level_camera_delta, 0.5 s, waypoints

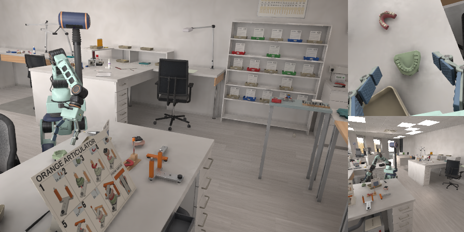R -552 599 1304, -18 82 -55, -95 0 32, 110. Base. Camera 701, 2 32 95, 100 -5 0

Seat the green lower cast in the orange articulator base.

R504503508500505501500 B500500500
